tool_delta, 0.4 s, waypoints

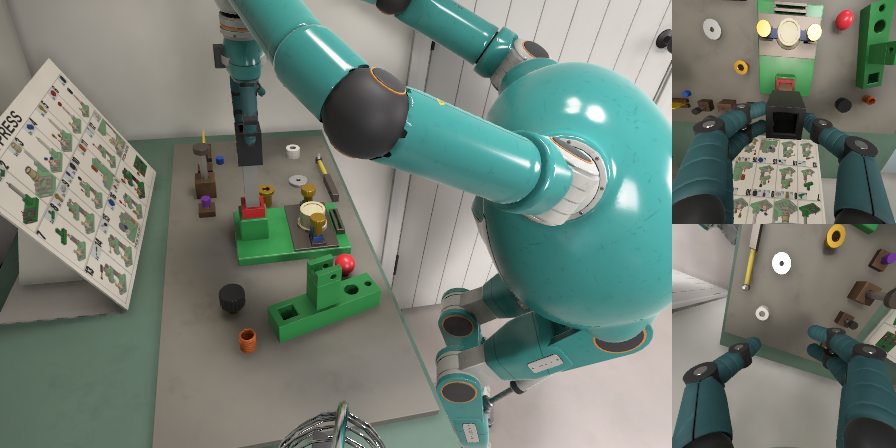R -114 392 991, 0 100 1, -80 0 -61, 51, tips 0 -35 145, 12 34 146, -12 34 146. L -123 357 712, 0 100 1, 23 1 -97, 35, tips 0 27 145, 12 -25 146, -12 -25 146. Base. Camera 599, 3 61 80, 100 -5 0

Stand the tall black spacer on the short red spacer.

Rt500500500i500500500m500500500 L501500534500500500485t500484495i500513496m500514496 B500500500
